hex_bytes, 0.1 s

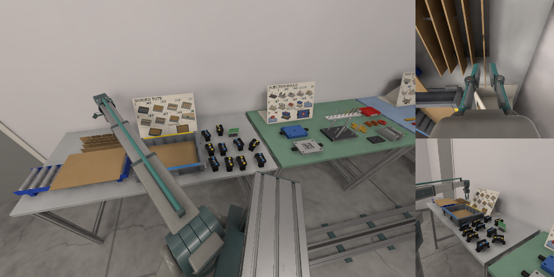R -635 703 811, 0 100 0, -20 0 98, 19. Base. Camera 799, 0 70 71, 100 0 0

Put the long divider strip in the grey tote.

7F67FB87F800800800CD5800800800
